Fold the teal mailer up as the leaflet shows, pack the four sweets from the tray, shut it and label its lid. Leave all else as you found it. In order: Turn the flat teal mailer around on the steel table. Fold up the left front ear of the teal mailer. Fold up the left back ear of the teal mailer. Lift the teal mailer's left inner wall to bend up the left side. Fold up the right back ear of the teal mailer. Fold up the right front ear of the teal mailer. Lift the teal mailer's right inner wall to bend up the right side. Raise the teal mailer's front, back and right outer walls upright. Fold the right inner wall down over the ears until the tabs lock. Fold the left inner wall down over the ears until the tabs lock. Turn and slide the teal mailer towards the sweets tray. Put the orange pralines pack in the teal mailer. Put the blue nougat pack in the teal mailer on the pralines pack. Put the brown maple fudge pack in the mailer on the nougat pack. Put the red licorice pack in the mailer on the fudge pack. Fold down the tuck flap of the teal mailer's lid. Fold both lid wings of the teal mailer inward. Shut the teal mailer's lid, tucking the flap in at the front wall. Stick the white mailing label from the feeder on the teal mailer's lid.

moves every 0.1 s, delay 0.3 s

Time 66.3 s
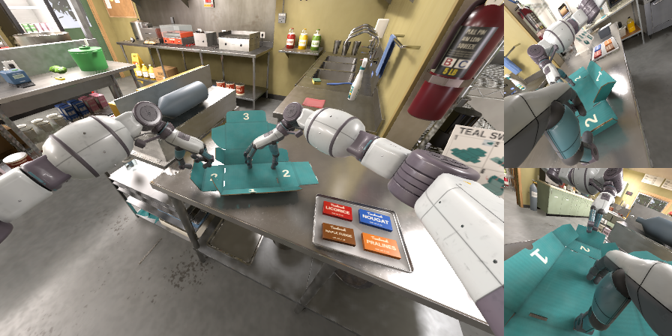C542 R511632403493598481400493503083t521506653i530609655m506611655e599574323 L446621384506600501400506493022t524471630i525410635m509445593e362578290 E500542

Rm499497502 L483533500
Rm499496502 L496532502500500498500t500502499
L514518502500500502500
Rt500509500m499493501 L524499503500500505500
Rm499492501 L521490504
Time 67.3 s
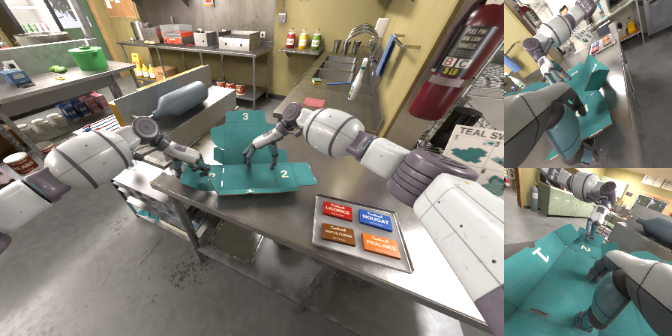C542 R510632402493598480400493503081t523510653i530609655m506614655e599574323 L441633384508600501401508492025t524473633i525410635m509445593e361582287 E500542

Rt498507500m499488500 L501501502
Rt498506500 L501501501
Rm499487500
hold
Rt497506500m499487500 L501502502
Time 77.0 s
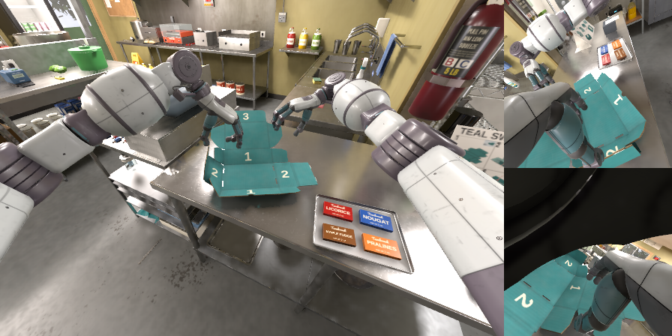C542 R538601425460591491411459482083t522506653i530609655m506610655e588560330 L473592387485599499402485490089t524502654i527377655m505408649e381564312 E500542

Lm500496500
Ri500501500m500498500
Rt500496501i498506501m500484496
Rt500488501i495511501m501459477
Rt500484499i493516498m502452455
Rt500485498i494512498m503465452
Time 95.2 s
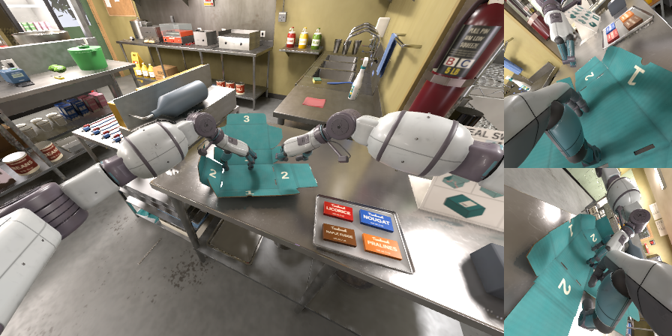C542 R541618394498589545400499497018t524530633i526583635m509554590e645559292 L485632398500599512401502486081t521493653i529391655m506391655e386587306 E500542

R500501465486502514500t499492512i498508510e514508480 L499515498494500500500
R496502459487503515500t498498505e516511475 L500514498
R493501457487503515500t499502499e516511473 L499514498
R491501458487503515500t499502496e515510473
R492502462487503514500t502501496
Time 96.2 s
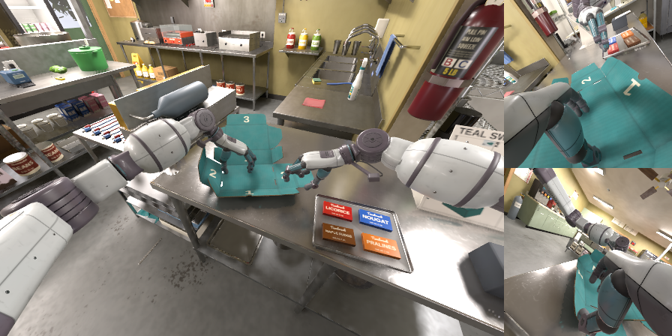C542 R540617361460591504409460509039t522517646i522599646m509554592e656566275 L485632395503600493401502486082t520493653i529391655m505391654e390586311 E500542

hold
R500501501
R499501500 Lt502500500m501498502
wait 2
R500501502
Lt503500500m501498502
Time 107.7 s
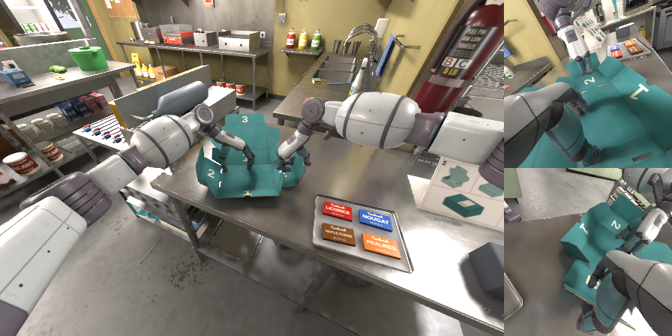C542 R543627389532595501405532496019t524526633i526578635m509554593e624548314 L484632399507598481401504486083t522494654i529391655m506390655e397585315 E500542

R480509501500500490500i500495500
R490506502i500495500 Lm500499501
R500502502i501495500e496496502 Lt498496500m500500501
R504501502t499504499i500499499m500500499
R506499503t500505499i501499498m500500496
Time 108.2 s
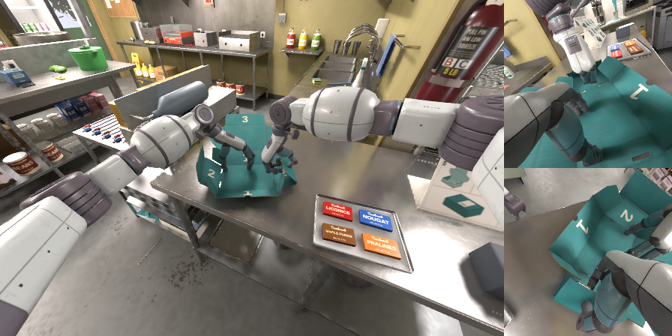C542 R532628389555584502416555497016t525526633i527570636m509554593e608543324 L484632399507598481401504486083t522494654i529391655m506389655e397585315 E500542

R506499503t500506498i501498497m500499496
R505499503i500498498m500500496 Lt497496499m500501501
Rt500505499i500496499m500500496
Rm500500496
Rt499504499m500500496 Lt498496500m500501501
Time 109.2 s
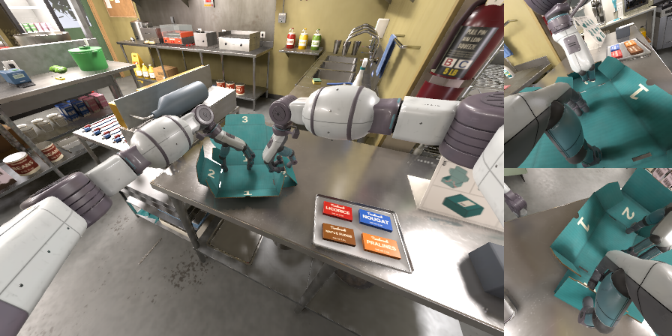C542 R534627390555583502417555497003t525535632i529561633m509554584e609542324 L484632399507598481401504486082t521493653i529391655m506390654e397585315 E500542

R489476501500500503500t500506499m500502498 Lm500502502
R486477501500500503500t500506498e498489501
R482479501499500504500e494489503 Lm500502501
R480482501499500504500t500506498i500497498
R477486501499500505500
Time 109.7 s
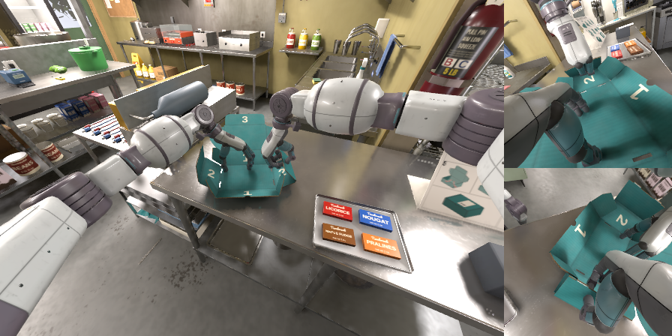C542 R532620390553585502415553496000t525539633i529559633m509555579e609540323 L484632399507598481401504486082t521493653i529391655m506390655e397585314 E500542

R476491500500500506500 Lt499497500
R474494500500500506500
R473497500499500506500
R472500500499500506500e490503505
R476501500500500505500 Lt500497500
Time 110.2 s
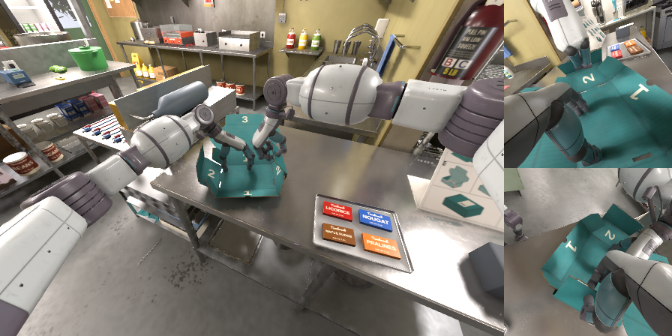C542 R521611389545589502411545496000t524539633i529560634m509556579e606537325 L484632399507598481401504486082t521493653i529391655m506390655e397585315 E500542

R486502500500499503500 Lm500502500
R495501501
hold
Lm499503501
Rt501505498i501496497 Lt500498501i500499500m499502501
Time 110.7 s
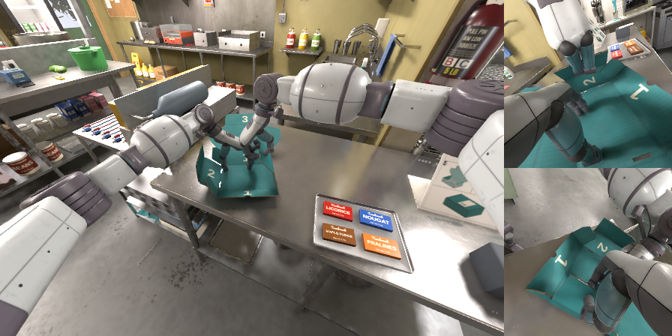C542 R509610388538592502408538496000t524539634i528561635m509556579e602538327 L484631399507598481401504486082t521493653i529391655m506390655e397585314 E500542

Rt500502499i500498499 Lt500503501i500495500m499497501
Rt500499500i500501500 Lt500507500i500492500m500493501
Lt500513500i500490500m500487501
Rt500499500i500501500 Lt500518499i500490500m500482501
Ri500501500 Lt500517498m500480501
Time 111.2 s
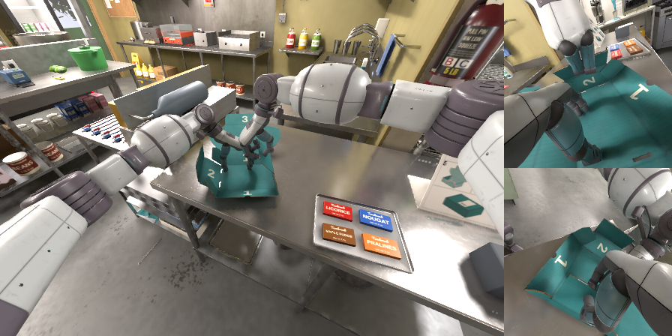C542 R509610388538593502407538496000t524538634i528561635m509556579e602538327 L484631398506598481401503486083t521493654i529388655m505390654e397585315 E500542

Rt500497499i499502500 Lt500507499m499479501
Rt500494499i499508500m500499503 Lt501501500m499481500
Rt500492500i498516499m500500507 Lt501502500m499491500
Rt500490501i498517500m500500507 Lt501496501i500503501m499503500
Rt500488500i498515500m500500507 Lt500489502i500506501m500509500
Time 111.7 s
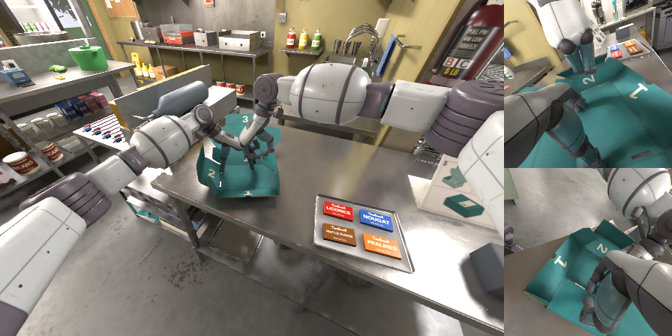C542 R509609388538593502407538496005t524535634i528564635m509556579e602538327 L484632398508598481401505486114t521510653i530376655m506375655e397586314 E500542

Rt499487503i498511500m500499506 Lt500482504i500510502m500512501
Rt498490504i499508500m500499506
Rt498495504 Lt500486503i500504501m499510501
Rt500498504
Rt500501503m500500501 Lt500492501i500499500
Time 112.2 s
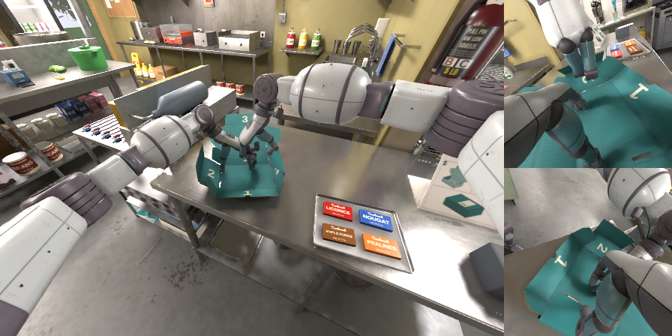C542 R509609388537593502407538496033t523517635i525587635m509555589e602538326 L484632398507598481401504486107t521505654i529384656m506372654e397585314 E500542

R501499502500501501500t501503502 Lt500493501
R511483503499501506500t500504500
R523465504499501512500t499504500 Lt500494501i500499499m500507501
R531459506500502517500t500504499e541499478 Lt500496501i500498500
R531466506499504518500t501504498e538503478 Li500497499m500506501
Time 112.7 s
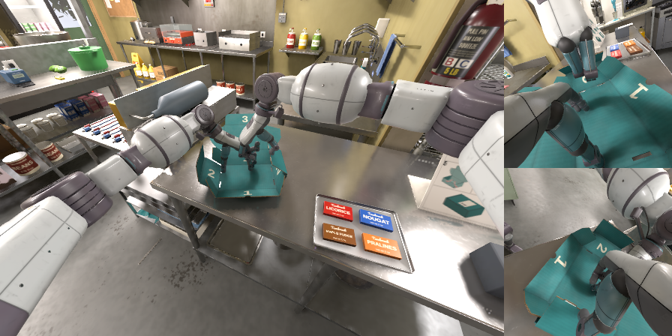C542 R509609388536593501407536496036t523515641i525590635m509554593e603538326 L484632398507598481401504486102t522503655i529386657m506374653e397585314 E500542

R526479507495508514500t501503496e528506483 Lt500498500
R520492507491512510500t501503496e517508490 Lt500497500
R518499509490514507500t501503496e513508491
R520498509490515507500t501503497e513506491 Lt500498501i500498500m500503502
R524499508489515507500t501503498e514506489 Lt500499500
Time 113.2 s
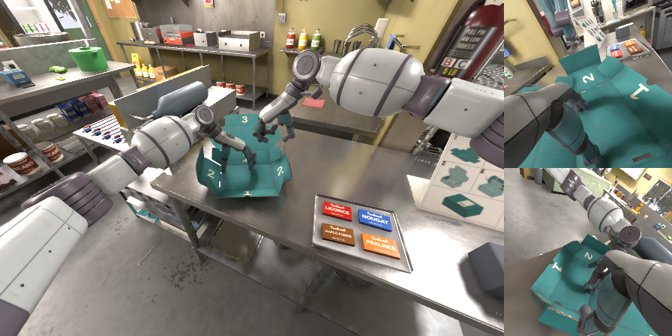C542 R522593390511599496401511504031t523521637i525590635m509554593e619539317 L484632399507598481401504486104t521504655i529383656m506376653e397585315 E500542

R525501506489515507500 L499508498499500502500t499501500i500497500
R524500508490515507500t500502499 L497501495501497507500m499503501
R522501508490515507500 L494492490503493513500
R521502508490515507500 L496489486503489514500t500498500i500502500m500505501
R520501506490515506500 L500490485502486512500t500494501i500504500m500505501
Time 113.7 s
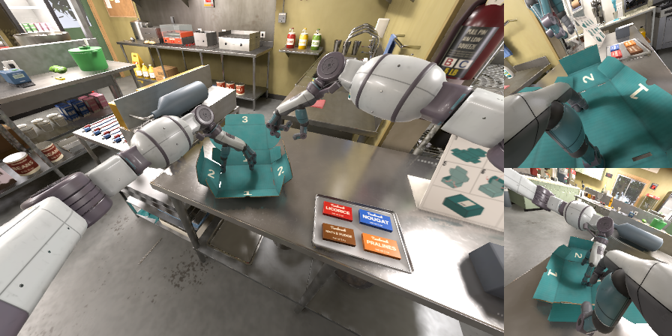C542 R532591393495597476404502529026t524525634i525590635m509554593e626543312 L484632398507598481401504485106t521504654i530380656m506375654e397586314 E500542

R520504506489515506500 L505494483500484510500
R519506508489515507500e510506491 L508495483500483508500t500506499i500495499m500498500e488489497
R517509510490515508500e509507492 L508497483500482507500
R516510511491515508500 L507498483500482507500
R515513510490514508500 L508498483500482507500t500502499
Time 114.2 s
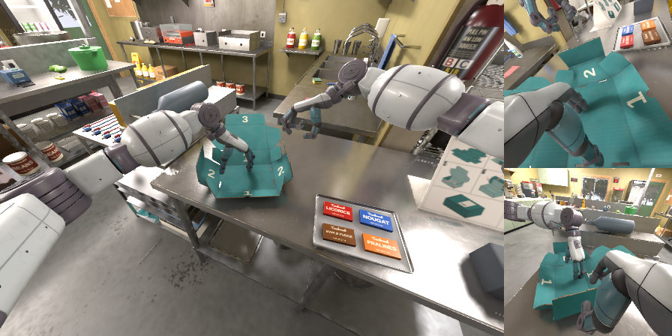C542 R542592396476589462415500553025t524527633i525590635m509554593e632547307 L484628391490598483408484463098t521500655i530383656m506380655e389580312 E500542

R514516511490513509500 L508497483499483507500
R512519513491513510500 L510499483498483506500
R510521514491514510500 L511499482498482505500
R508523515490514510500 L512499481497482504500
R506523515490514510500e499517497 L511498481497482504500e506496504
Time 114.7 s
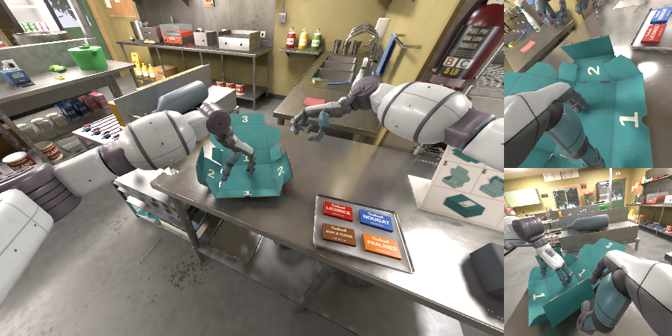C542 R549597401453576456432500573025t524527633i525590635m509554593e636553304 L487626381483596478427473437110t521507653i530377655m506377655e385576311 E500542

R506525514491514509500 L511498482497482504500
R506524514491514509500 L511497482498482504500
R505525514491514510500e497527496 L512500483498482503500
R505524514491514509500e496528495 L511500486499481503500
R503517509494509506500 L510501490501481501500
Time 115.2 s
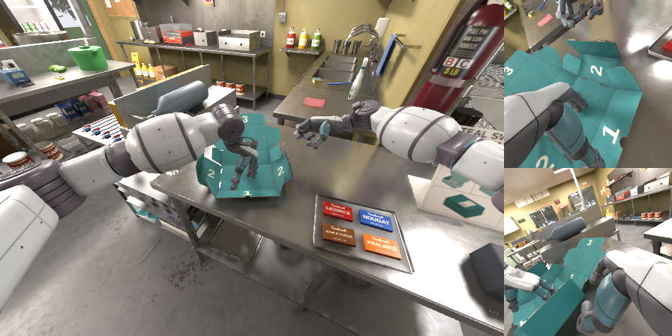C542 R552608409430559459452504587025t524527633i525590635m509554593e635562302 L493625372485594469454465418110t521507653i530377655m506377655e388575313 E500542

L510501492503482500500
L509504493503482499500
L508504494504482499500
L507507496507484499500
L506509498511486499500e501507498
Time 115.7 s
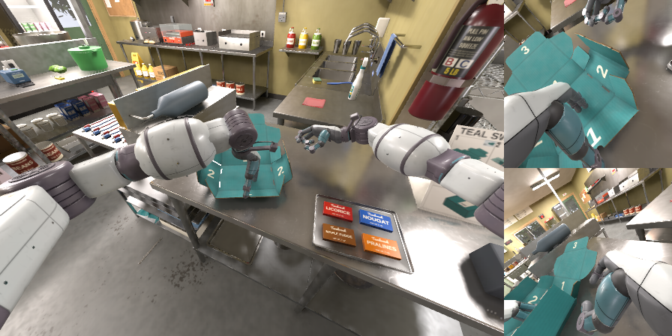C542 R553615414419546465465509593025t524527633i525590635m509554593e634573300 L499625365494594466485466407110t521508653i530377655m506377655e392577314 E500542

L504511499514487499500
L503511499514488499500
L502509499509493499500
hold
L500503500500500500500
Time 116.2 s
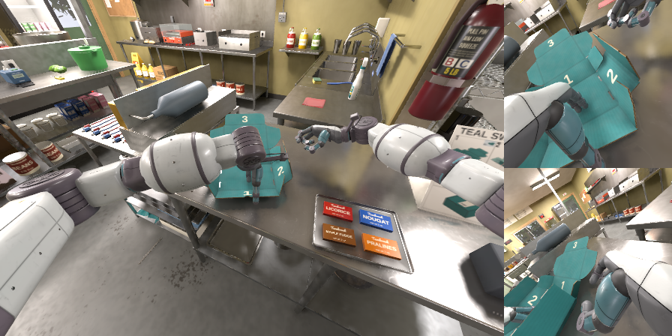C542 R553615414419547465465509593025t524527633i525590635m509554593e634572300 L502629365504598483511483402110t521508653i530377655m506377655e393581313 E500542

L500502500m500499500
hold
hold
hold
R499499499
hold
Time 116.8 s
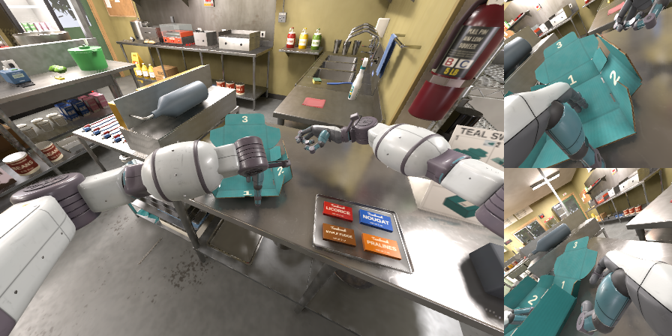C542 R553615414419547465465509593025t524527633i525590635m509554593e634572300 L503631365505599490515489402110t521507653i530377655m506377654e393584313 E500542

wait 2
Rt500500501i500501501
Rt500495508i498507510
Rt500483518i497521518
Rt501471518i497532515
Rt499469510i499528506
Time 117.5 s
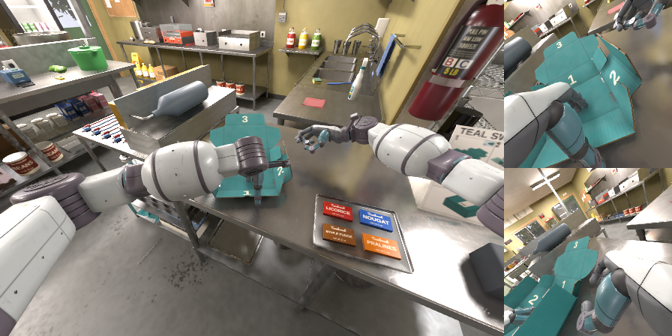C542 R553615414419547465465509593026t524526634i525591636m509554593e634572300 L503631365505599490515489402110t521507653i530377655m506376654e393584313 E500542

Rt498477502i500514501
Rt497488499i500506499
Rt498495499 Lm501500501
hold
hold
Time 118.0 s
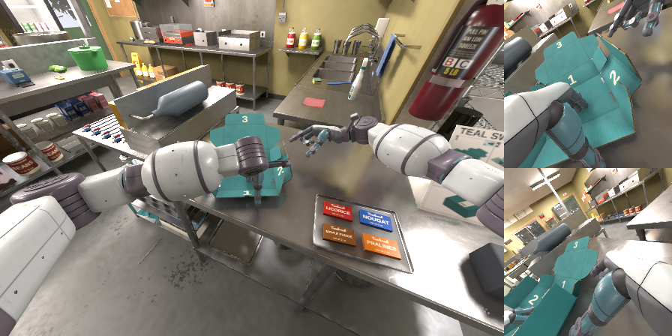C542 R553615414419547465465509593082t523489653i521627653m509554593e634572300 L503631365505599490515489402110t521507653i530377655m506376654e393584313 E500542

hold
hold
hold
Lm499501500
hold
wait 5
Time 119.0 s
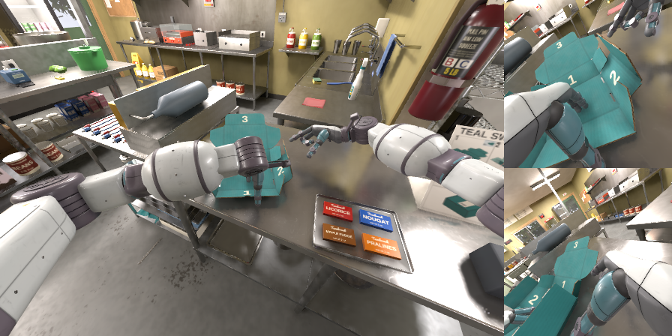C542 R553615414419547465465509593085t521486652i521629653m509554593e634572300 L503631365505599490515489402110t521507653i530377655m506377655e393584313 E500542

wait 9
Lm501500500
hold
hold
Lm500499500
hold
hold
hold
hold
hold
R494514503498501501500t500503501i500492502e492515502 L496500499500500500500
R488529505497501503500t500506502i500489502 L492500499m499500500
R483539505496501504500t500510501 L491504500500501500500
R482534507497501503500t500511500i500494500 L493507501m500501500
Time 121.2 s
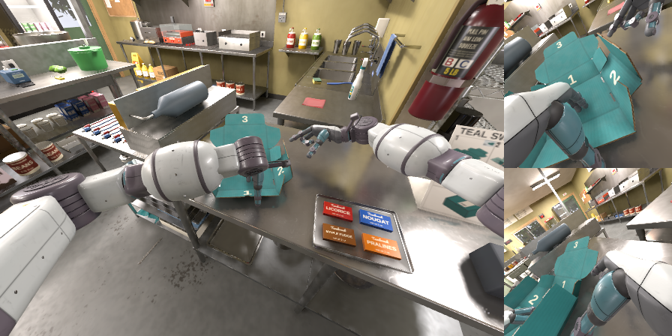C542 R553615414419547465465509593085t521486652i521629653m509554593e634572300 L503631365505599490515489402110t521507653i530377655m506376654e393584313 E500542

R476528505500499503500t500510500i500496500 L497508500
R469520503503496503500t500503500i500496500e473525509 L498507499
R464513502505494503500t500503500
R462508502506493502500t500504500i500496500 Lm499499501
R465503503505493502500t500501500i500499500 Lm498499502
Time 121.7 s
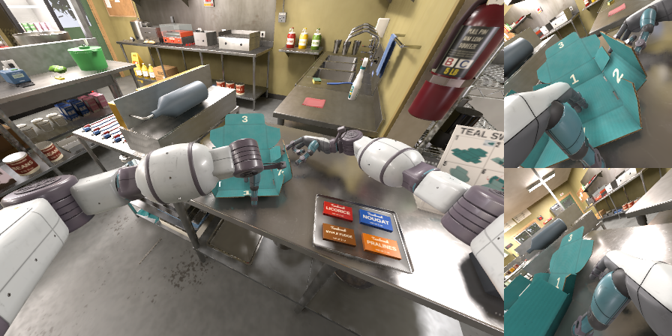C542 R544630416416541464465511593065t522500653i521616655m509554593e624584304 L500631365505600492514491401110t521507653i530377655m507378654e390584311 E500542

R471502502503494501500t500501500i500498500 Lm498498502
R483501501501496501500i500501500
hold
Lm499500501
Rt500499500i501502500
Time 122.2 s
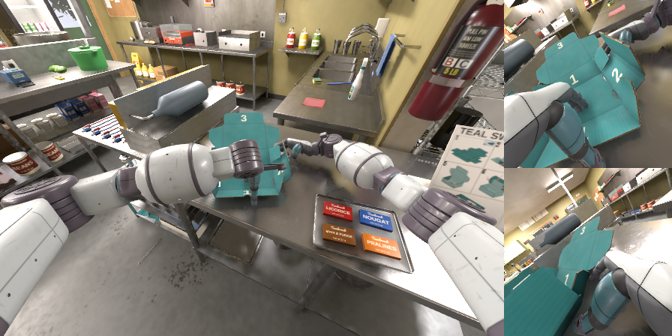C542 R527634416419540457454502589060t522503653i521612655m509554593e610592310 L500631365504600493514492401110t521507653i530377655m506376654e390584311 E500542

hold
hold
R499501502 Lm500501501
hold
R500501502
Lm500502501
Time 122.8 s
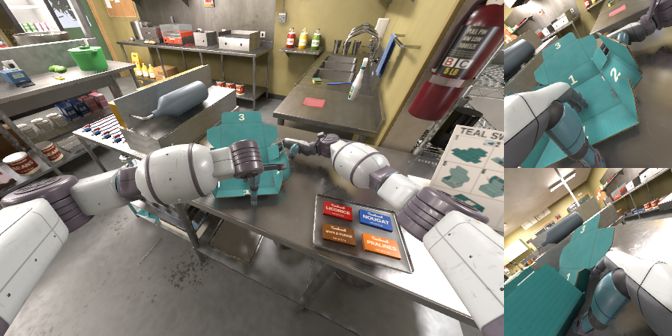C542 R526634416419540456453501588061t522503653i522613655m509554593e608592311 L500631365504600493514492401111t521507653i530377655m505375654e390584311 E500542

hold
Ri499500500
R497500504501499500500 L498505503495499499500
R494500508501497500500 L496501509493497499500m500503501
R492499508501496500500i500500499 L495499513492496498500
L496498513e502494503
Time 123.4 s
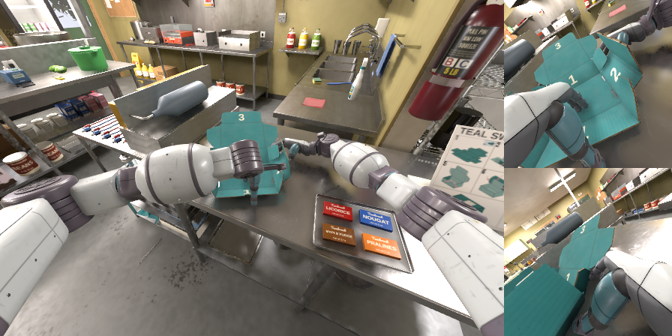C542 R526634417419540456453501588061t522503653i522614655m509554593e608592311 L500631365504600493514492401111t521507653i530377655m506375654e390584311 E500542

R498498499504499502500 L498497510
R500495494510499506500 L500496509497500499500m499497500
R500493490512498506500 L500496509495499499500m500497499
R500491489509499503500i501499501 L500495509494497498500m500498499
R500490489504499498500e517504487 L499496509494495496500
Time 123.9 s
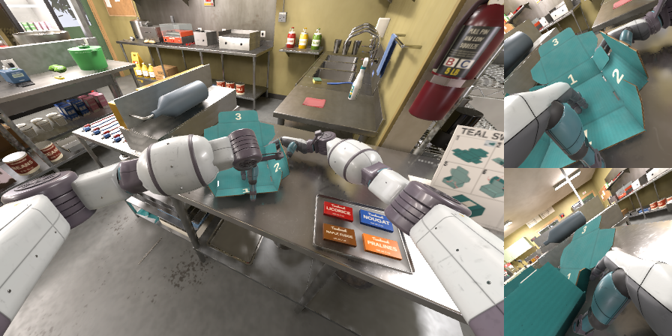C542 R524633418421541454449498586061t522502653i521613654m509554593e603591313 L498630370506599486518485403109t521507653i530377655m506379655e392582312 E500542

R500489487500499495500e520497490 L498497510494494494500
R499488486496500494500i501497501 L498497511495492494500t501497501
R498488486494502494500 L498497512497491493500t502496501
R496490485493504495500t501500500i501496501 L499499512499491493500t503495502
R496491484493506496500t501502500i501495501 L498499514499491492500t504493502
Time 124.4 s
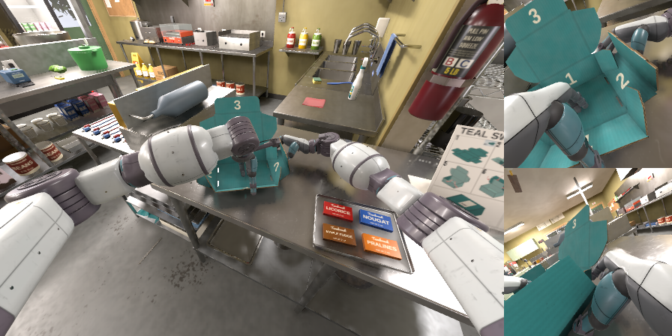C542 R523629413421545458448487584062t521503653i521615654m509554593e610595308 L498627374513597477523475406113t520510652i530377655m506377654e393582313 E500542

R495492484493507497500t501506500i501491501m500500497 L498500515500490492500t505491503m500498500
R495494485494507497500t501510500i501487501m500499496 L498501515501491493500t506489503m501497500e497504496
R494498487494506498500 L499503511501493495500t507488503
R494501491494504498500t502502500i502491501m500500496 Lt507487503m501495500
R495505494494502498500t502497500i502493501m500500496 Lt507488503m500494500
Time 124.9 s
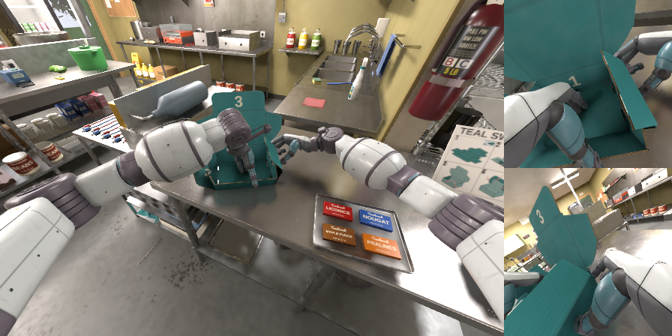C542 R523623407421547460455501589061t520505653i521617654m509554592e623589302 L498625380529593477533468411115t518513652i530377655m505379654e392584312 E500542

R496503496t502495500i502495501m500500496 Lm500494500
Rt501495500i501496501m500501497 Lm500495500
Rt501496500m500501499
Ri502496501m500500502 Lt503494501
Rt501497500m500500503 Lt502495501
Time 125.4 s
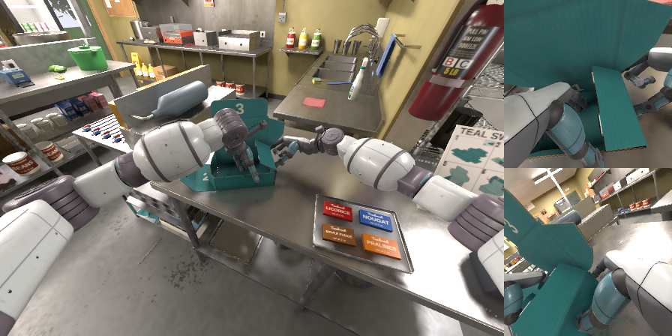C542 R521623403420547462463510592056t521509653i520616654m509554585e628586300 L498625383535592479536467413108t523506654i530377655m506377654e391585311 E500542

R496501500498498499500t501504501i502489502m500500503 L500501501504499500500t502496501m499498500
R494501503494497498500t501516501i502478502m500500501 L500497502510498501500t501497501
R492501505492495497500t502528499i504466500m500500497 L500494502516497501500t501497501m500501500
R493501504494495498500t502529498i504466499 L500493501518496501500t501497501m500503500
R495500502497496499500t503526496i504467496m500500496 L501493500518495502500t504495501
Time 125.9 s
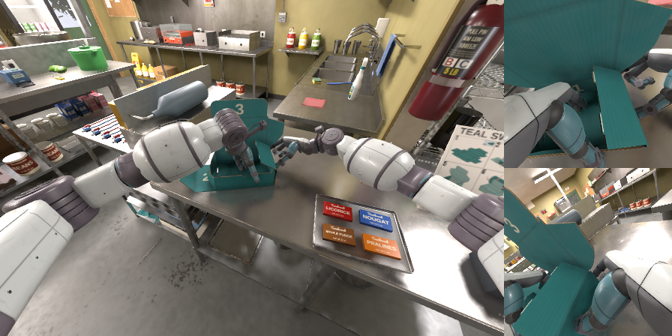C542 R521623403420547461462511592061t521505653i520618654m509555587e628585300 L498625383535592481536468412109t523505654i530377655m506374655e391585310 E500542

R496500501498496499500t504525494i504467493m500500496 L504492500518495504500e500502499
R497500502498496499500t504521495i503470494 L506491499518494505500t508492502e505501503
R497501502498496499500t504512497i502479496m500501497 L506491498517493506500t510491503e510502506
R495502502498496499500t504503500i501488499m500501498 L506492497516492507500t511491503e514504507
R495501502498496499500t504498501i500495500 L507491496517492507500t512491503e517504508
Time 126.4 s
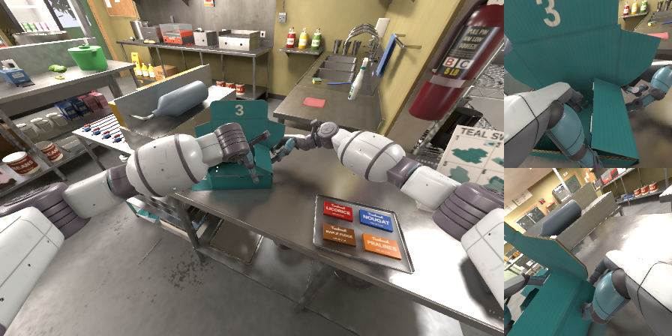C542 R520623405425546452456520588021t519532652i522593655m509555582e622583306 L498621384532594510542496409113t516510652i530377655m506376655e387587307 E500542

R496500502498497499500t504494502i500498500m500500501 L508491495516491507500t513490503e520504510
R496502499498497499500 L508493495515490508500t513489503e526504513
Rt504494501i500498499m500500502 L509492495514488509500
Rt504496501m500499503 L508492495513487510500t511489503
Rt504496501i501495500m500499504 L507494495511488508500t510489502
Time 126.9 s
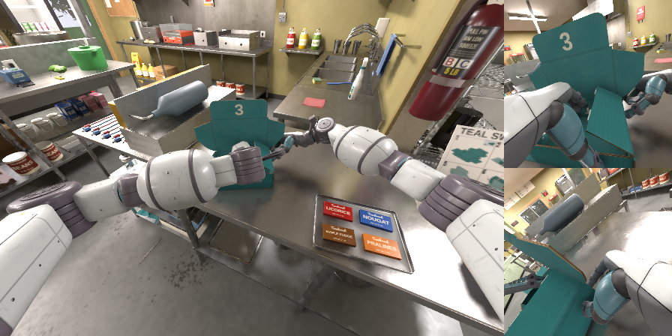C542 R520623407429546446451523584019t518534652i522590655m509556579e616582311 L499616383519590539550526417113t519510653i530377655m506376655e392588310 E500542

Ri501495500m500499504 L505496497508492505500t510489502
Rt504497501m500500504 L503498500505495503500
Rt503498500m500500504 L502498501504496502500
Rt503498500 L504497501504496502500t509492502
Rm500500503 L513496500505498501500t509493502e519526494
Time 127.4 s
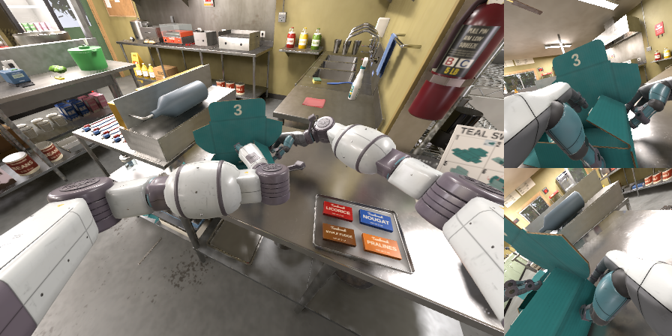C542 R519623407430546445450524583028t518528653i521598655m509554584e614581312 L501613380499582557557547433109t522506653i530377655m506376655e404589316 E500542

Ri501493499 L519495500505500500500e527557478
Rm500500502 L514498499505499501500e532577464
L497499500505495502500t507496501e532577454
R498500499m500500501 L485503500504493503500t506497501e526564455
L486503501503494503500e515535472
